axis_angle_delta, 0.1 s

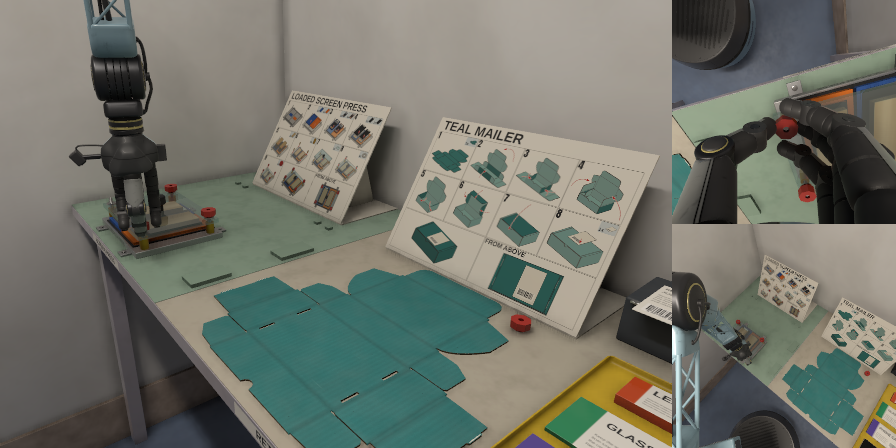R 574 -140 75, 0 0 -100, 95 30 0, 23, tips 0 -21 175, 30 3 172, 0 25 179, -30 2 172. Base. Camera -362 -499 435, 93 -3 -37, -3 -100 1

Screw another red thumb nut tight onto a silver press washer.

position: 0.5 0.2 0.1; rotation: 0.00 0.00 -1.00 21.0; gripper: 0.8; thumb: 0.0 2.7 -1.3; index: 0.0 0.0 0.0; middle: 0.0 -2.4 -0.8; ring: 0.0 0.0 0.0
base: 0.0 0.0 0.0
